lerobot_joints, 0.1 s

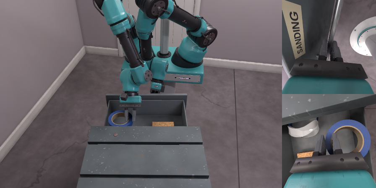R joints -17 44 122 43 -35 138, 577 -103 149, 68 6 -73, 9 -100 1, 21. L joints -48 63 142 39 -46 104, 333 -29 57, 48 -15 -86, -88 -11 -47, 12. Camera 1409 96 992, -76 -13 -63, -15 99 -3
{"right_j1.pos": -17.4, "right_j2.pos": 44.4, "right_j3.pos": 122.4, "right_j4.pos": 43.2, "right_j5.pos": -34.6, "right_j6.pos": 137.9, "right_grip.pos": 22, "left_j1.pos": -48.1, "left_j2.pos": 63.4, "left_j3.pos": 142.4, "left_j4.pos": 39.3, "left_j5.pos": -46.5, "left_j6.pos": 104.5, "left_grip.pos": 13}

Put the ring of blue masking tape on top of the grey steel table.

{"right_j1.pos": -18.7, "right_j2.pos": 37.9, "right_j3.pos": 121.6, "right_j4.pos": 53.5, "right_j5.pos": -29.9, "right_j6.pos": 127.1, "right_grip.pos": 0, "left_j1.pos": -48.1, "left_j2.pos": 63.4, "left_j3.pos": 142.3, "left_j4.pos": 39.5, "left_j5.pos": -46.2, "left_j6.pos": 104.1, "left_grip.pos": 0}
